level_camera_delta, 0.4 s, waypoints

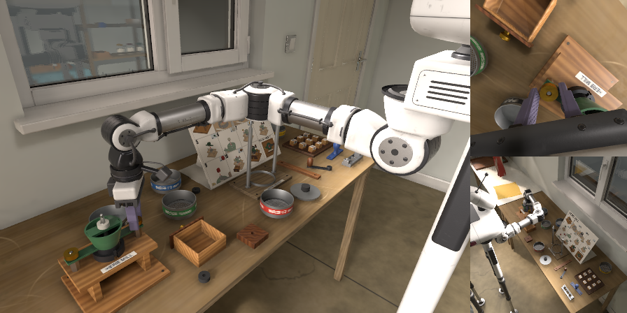R -229 466 586, 1 100 0, 13 0 -99, 34. Base. Camera 590, 1 45 90, 100 -2 0

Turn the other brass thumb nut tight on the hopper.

R500500500500500500466 B500500500
